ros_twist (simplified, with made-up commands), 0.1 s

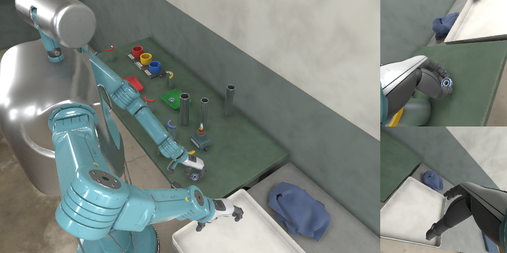R 345 -449 1135, 0 0 -100, 100 0 0, 96, tips 15 -12 123, 21 106 124, 4 106 125. L 416 -103 864, 0 0 -100, -97 26 0, 21, tips 15 -29 124, 25 -64 125, 6 -65 125. Base. Camera 102 -810 1974, 26 65 -72, 93 -35 2

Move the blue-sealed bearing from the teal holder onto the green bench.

right_twist: {linear: {x: 0.000, y: 0.000, z: 0.000}, angular: {x: 0.00, y: 0.00, z: 0.00}}
right_gripper: {position: 0.096}
right_thumb: {thumb_x: 0.000, thumb_y: 0.000, thumb_z: 0.000}
right_index: {index_x: 0.000, index_y: 0.000, index_z: 0.000}
right_middle: {middle_x: 0.000, middle_y: 0.000, middle_z: 0.000}
left_twist: {linear: {x: 0.001, y: 0.000, z: 0.005}, angular: {x: 0.02, y: 0.01, z: 0.08}}
left_gripper: {position: 0.006}
left_thumb: {thumb_x: -0.019, thumb_y: 0.171, thumb_z: 0.074}
left_index: {index_x: 0.018, index_y: -0.087, index_z: 0.034}
left_middle: {middle_x: 0.003, middle_y: -0.069, middle_z: 0.033}
cmd_vel: {linear: {x: 0.000, y: 0.000}, angular: {z: 0.00}}
